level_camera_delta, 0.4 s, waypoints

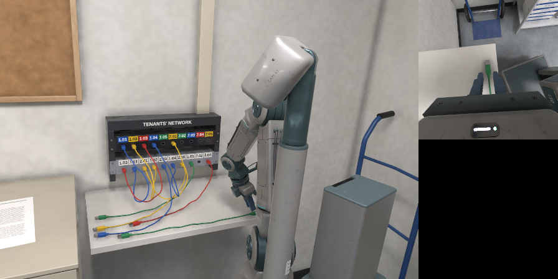R 195 616 1143, 39 91 16, 37 0 -93, 22. Base. Camera 660, 2 30 96, 100 -5 0

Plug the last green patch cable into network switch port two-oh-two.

R508508503500500500500 B500500500
